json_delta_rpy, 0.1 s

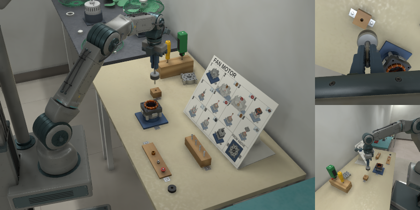R 532 372 185, 0 0 -100, 65 -76 0, 8. Base. Camera 184 -1167 1112, 18 79 -59, 97 -23 -1

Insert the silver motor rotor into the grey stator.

{"arm": {"position": {"x": -8.1, "y": -21.8, "z": 6.3}, "grip": 0.00}}
